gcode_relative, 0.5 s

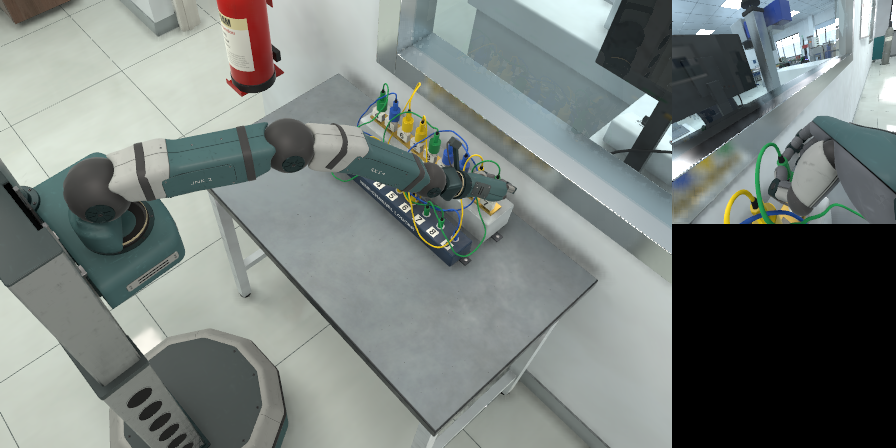R 821 -357 986, 78 22 -59, 25 -97 -3, 3, tips 18 34 106, 18 59 108, 7 45 64. Base. Camera -70 -766 2125, 38 42 -82, 73 -68 -1

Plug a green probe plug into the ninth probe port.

G91 G1 X0.5 Y-0.1 Z-7.0 A0.0 B0.0 C0.0 S0.0
